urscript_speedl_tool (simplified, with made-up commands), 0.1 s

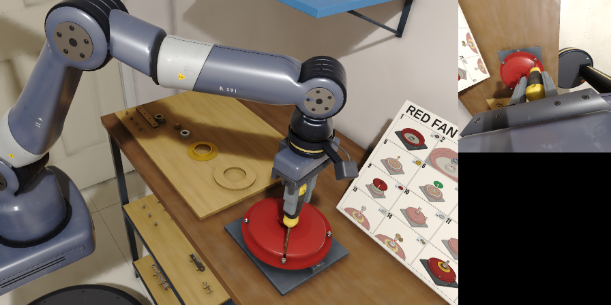R 134 492 495, 0 100 1, -71 1 -70, 31. Base. Camera 715, 2 62 79, 100 -3 0

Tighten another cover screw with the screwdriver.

speedl(in_tool([-0.005, -0.007, 0.003, 0.02, 0.05, -2.20]), a=5)
rq_move(205)
set_base([0.000, 0.000, 0.00])
